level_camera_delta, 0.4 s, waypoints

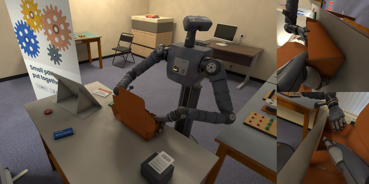R -2 750 984, 26 95 16, 61 -4 -79, 20, tips 58 103 74, 26 142 99, 4 133 118, -15 129 111, -40 123 85. L 119 733 791, -48 76 -45, 73 5 -68, 11, tips 15 -23 126, 22 -49 123, 5 -50 123, -12 -49 121, -28 -53 110. Base. Camera 1559, 1 49 87, 100 -3 0

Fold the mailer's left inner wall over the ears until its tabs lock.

R499513502504500498499t498501501i500501498m500500500r500500500l500500500 L502505492495493495489t502475490i497520493m501514496r501507497l500504500 B500500500
